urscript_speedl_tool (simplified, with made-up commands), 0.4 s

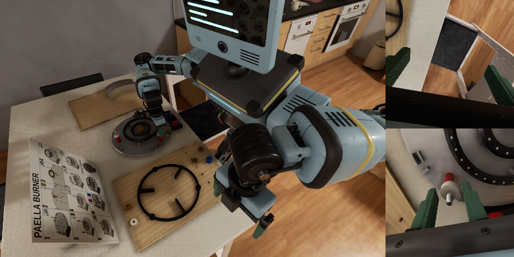R -181 739 743, 1 100 0, -46 1 89, 36. L 93 461 206, 0 100 0, 62 0 -79, 110. Base. Camera 815, -1 70 72, 100 1 0

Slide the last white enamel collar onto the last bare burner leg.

right: speedl(in_tool([0.054, -0.083, -0.120, 0.00, 0.08, 0.00]), a=5)
right: rq_move(172)
left: speedl(in_tool([0.000, 0.000, 0.000, 0.00, 0.00, 0.00]), a=5)
left: rq_move(0)
set_base([0.000, 0.000, 0.000])
